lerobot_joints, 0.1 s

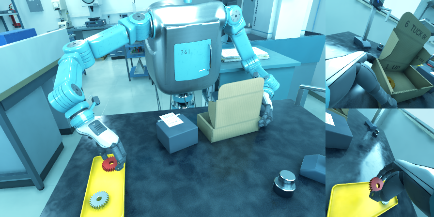R joints 71 67 -68 67 110 -53 -51, 558 -470 76, 0 0 -100, 79 61 0, 46, tips 15 15 124, 22 75 125, 4 77 125. L joints 13 31 -23 104 77 -33 23, 476 84 41, -2 -91 -40, -100 3 0, 96, tips 15 21 118, 21 -116 118, 4 -113 121. Torso joints 246. Base. Camera 1023 -439 477, -84 25 -48, 32 94 -8
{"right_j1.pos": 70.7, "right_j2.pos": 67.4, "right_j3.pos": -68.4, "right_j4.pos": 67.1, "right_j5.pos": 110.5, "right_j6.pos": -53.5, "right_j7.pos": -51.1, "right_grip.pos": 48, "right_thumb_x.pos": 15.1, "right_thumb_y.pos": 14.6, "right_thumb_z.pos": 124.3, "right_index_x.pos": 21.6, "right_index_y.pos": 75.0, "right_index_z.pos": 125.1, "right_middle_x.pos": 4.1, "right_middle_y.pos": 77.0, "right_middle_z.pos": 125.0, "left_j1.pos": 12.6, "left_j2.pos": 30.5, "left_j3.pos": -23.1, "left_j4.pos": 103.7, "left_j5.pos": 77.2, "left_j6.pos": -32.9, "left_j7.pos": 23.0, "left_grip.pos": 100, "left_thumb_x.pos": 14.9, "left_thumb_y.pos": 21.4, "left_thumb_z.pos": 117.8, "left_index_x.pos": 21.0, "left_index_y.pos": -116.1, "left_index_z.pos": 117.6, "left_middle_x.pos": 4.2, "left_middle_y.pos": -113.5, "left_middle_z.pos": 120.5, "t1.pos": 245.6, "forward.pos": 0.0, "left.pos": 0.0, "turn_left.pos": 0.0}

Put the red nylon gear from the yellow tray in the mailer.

{"right_j1.pos": 71.3, "right_j2.pos": 67.7, "right_j3.pos": -68.6, "right_j4.pos": 69.4, "right_j5.pos": 109.2, "right_j6.pos": -53.4, "right_j7.pos": -48.5, "right_grip.pos": 33, "right_thumb_x.pos": 16.1, "right_thumb_y.pos": 31.1, "right_thumb_z.pos": 122.2, "right_index_x.pos": 21.0, "right_index_y.pos": 64.4, "right_index_z.pos": 123.3, "right_middle_x.pos": 4.2, "right_middle_y.pos": 71.2, "right_middle_z.pos": 123.9, "left_j1.pos": 12.6, "left_j2.pos": 30.5, "left_j3.pos": -23.1, "left_j4.pos": 103.7, "left_j5.pos": 77.0, "left_j6.pos": -33.0, "left_j7.pos": 23.2, "left_grip.pos": 100, "left_thumb_x.pos": 16.0, "left_thumb_y.pos": 18.5, "left_thumb_z.pos": 119.4, "left_index_x.pos": 20.6, "left_index_y.pos": -114.3, "left_index_z.pos": 118.6, "left_middle_x.pos": 4.2, "left_middle_y.pos": -112.0, "left_middle_z.pos": 120.8, "t1.pos": 245.6, "forward.pos": -0.1, "left.pos": 0.0, "turn_left.pos": 0.0}
